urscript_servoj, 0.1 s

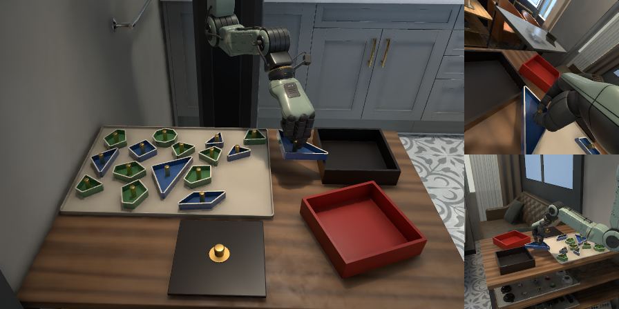R joints -33 -1 112 -3 -70 4, 495 280 95, 7 2 -100, 87 49 7, 0, tips 20 43 149, 22 70 150, 8 53 77, -14 50 68. Torso joints 726. Camera 1348 238 707, -78 -12 -62, -15 99 0
servoj([-0.5788, -0.0237, 1.9499, -0.0581, -1.2148, 0.0648])
rq_move(255)
set_thumb([0.020, 0.043, 0.149])
set_index([0.022, 0.070, 0.150])
set_middle([0.008, 0.053, 0.077])
set_ring([-0.014, 0.050, 0.068])
set_torso([0.726])

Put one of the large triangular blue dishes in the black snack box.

servoj([-0.6292, -0.0059, 1.9433, 0.0372, -1.2287, -0.0545])
set_thumb([0.020, 0.050, 0.147])
set_index([0.023, 0.063, 0.148])
set_middle([0.008, 0.053, 0.076])
